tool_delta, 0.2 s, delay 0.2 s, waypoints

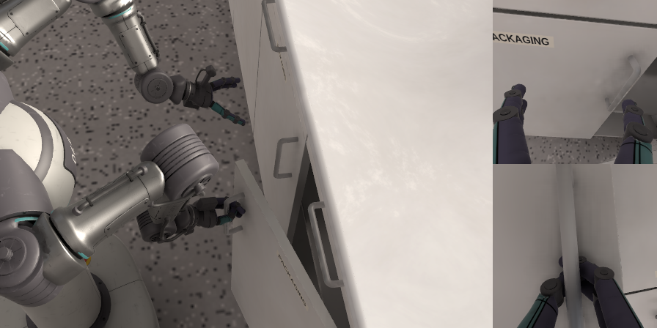R 18 990 536, 83 42 36, -39 0 92, 0, tips 0 15 87, 8 -8 92, -8 -10 91. L 12 927 741, 90 43 12, 14 0 -99, 83, tips 0 50 96, 8 -49 97, -8 -49 97. Camera 1601, 3 84 54, 100 -3 0

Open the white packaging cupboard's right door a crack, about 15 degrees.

R500500500500500500524t500468510i500526505m500528506 L500500500500500501500t500500500i500501501
